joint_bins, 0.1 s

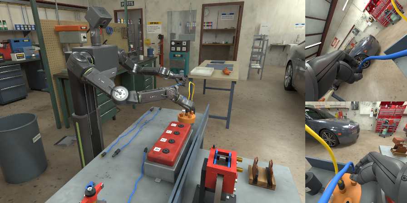R joints 51 -1 -50 55 30 -42 62, 665 102 167, 5 63 -78, 99 -10 -1, 4, tips 13 28 104, 14 52 105, 6 38 53, -9 35 47, -18 35 43. L joints -14 58 9 109 11 -38 46, 518 489 218, 46 24 -86, -85 -18 -50, 11, tips 13 -27 104, 20 -50 105, 5 -51 105, -9 -36 47, -18 -35 43. Torso joints 825. Base. Camera 894 -1053 647, -37 86 -35, 92 39 -2

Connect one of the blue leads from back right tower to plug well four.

128 127 127 127 125 128 129 0 128 128 128 128 128 128 128 128 128 128 128 128 128 128 128 128 128 128 128 128 128 128 0 128 128 128 128 128 128 128 128 128 128 128 128 128 128 128 128 128 128 128
